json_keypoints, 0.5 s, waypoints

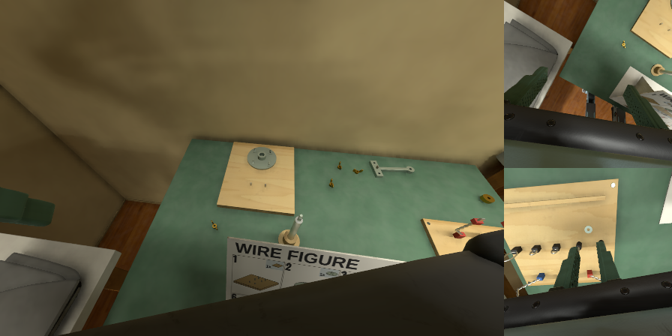R 147 -564 125, 0 0 -100, 15 99 0, 25. L 303 222 381, 25 1 -97, 0 -100 -1, 110. Base. Head -10 52. Camera 201 -13 534, 61 -11 -79, -17 -98 0
{"right": {"points": [147.1, -564.7, 244.6, 143.7, -586.4, 124.5, 150.6, -541.7, 124.7]}, "left": {"points": [272.5, 221.3, 497.5, 302.6, 156.9, 380.9, 302.6, 286.9, 381.7]}, "base": [0.0, 0.0, 0.000], "head": [-0.174, 0.907]}

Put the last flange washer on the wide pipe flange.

{"right": {"points": [148.3, -563.8, 130.4, 144.4, -586.7, 10.5, 152.0, -542.1, 10.2]}, "left": {"points": [272.8, 221.2, 496.9, 302.7, 157.0, 380.2, 302.7, 287.0, 381.1]}, "base": [0.0, -0.1, 0.000]}
